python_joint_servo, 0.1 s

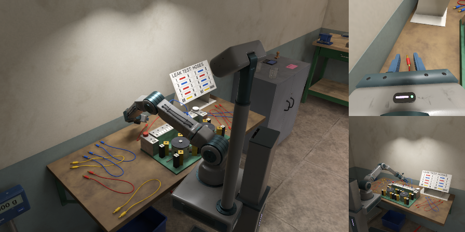R joints 2 64 -17 71 -61 44 -60, 714 -300 79, 15 -82 -56, -99 -17 -1, 36. Torso joints 583. Base. Camera -320 988 1094, 45 -73 -52, -85 -53 1
arm.servo_j([0.027, 1.121, -0.289, 1.245, -1.066, 0.775, -1.054])
arm.gripper.move(0.036)
torso.move(0.583)
base.move(0.000, 0.000, 0.000)

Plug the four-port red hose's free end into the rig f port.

arm.servo_j([0.016, 1.154, -0.307, 1.239, -1.089, 0.764, -1.031])
